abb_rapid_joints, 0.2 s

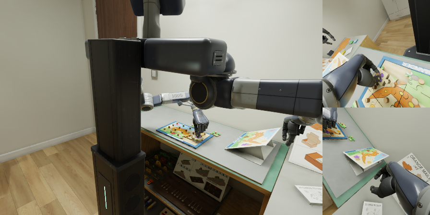R joints 101 98 -99 103 118 -45 -35, 403 -410 190, 3 2 -100, 91 42 4, 12, tips 15 28 125, 15 66 126, 6 44 74, -10 40 66, -21 39 60. L joints 19 50 -66 73 85 -89 -79, 417 -5 55, -4 -6 -100, 55 83 -7, 0, tips 15 -38 124, 16 -59 125, 7 -45 63, -10 -43 56, -22 -42 51. Torso joints 634. Base. Camera -398 -443 518, 71 63 -32, 68 -74 4
T_ROB_R: MoveAbsJ [101.1,98.2,-99.1,102.9,117.8,-45.0,-35.1], vmax, fine, tool0;
T_ROB_R: g_MoveTo 12.3;
T_ROB_R: Set_thumb [14.8,27.5,124.6];
T_ROB_R: Set_index [15.4,65.8,125.6];
T_ROB_R: Set_middle [6.4,43.8,74.4];
T_ROB_R: Set_ring [-9.6,40.4,65.8];
T_ROB_R: Set_little [-21.3,38.7,59.6];
T_ROB_L: MoveAbsJ [19.3,50.2,-65.7,72.8,85.2,-89.5,-79.4], vmax, fine, tool0;
T_ROB_L: g_MoveTo 0.0;
T_ROB_L: Set_thumb [15.0,-38.2,124.1];
T_ROB_L: Set_index [16.4,-59.2,125.0];
T_ROB_L: Set_middle [6.6,-44.7,63.1];
T_ROB_L: Set_ring [-10.1,-43.2,55.7];
T_ROB_L: Set_little [-21.8,-41.6,51.3];
Set_torso [634.4];
Set_base [0.0,0.0,0.0];

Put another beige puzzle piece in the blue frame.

T_ROB_R: g_MoveTo 11.8;
T_ROB_R: Set_thumb [14.9,26.8,124.6];
T_ROB_R: Set_index [15.3,65.6,125.5];
T_ROB_R: Set_middle [6.1,43.0,73.9];
T_ROB_R: Set_ring [-9.6,40.4,65.1];
T_ROB_R: Set_little [-21.0,38.8,59.1];
T_ROB_L: MoveAbsJ [19.4,49.7,-65.9,72.4,84.8,-89.2,-80.1], vmax, fine, tool0;
T_ROB_L: Set_thumb [16.4,-53.3,118.8];
T_ROB_L: Set_index [18.6,-43.9,119.3];
T_ROB_L: Set_middle [6.6,-44.7,63.0];
T_ROB_L: Set_ring [-10.2,-43.5,55.5];
T_ROB_L: Set_little [-21.3,-41.6,51.3];
Set_base [0.0,0.1,0.0];
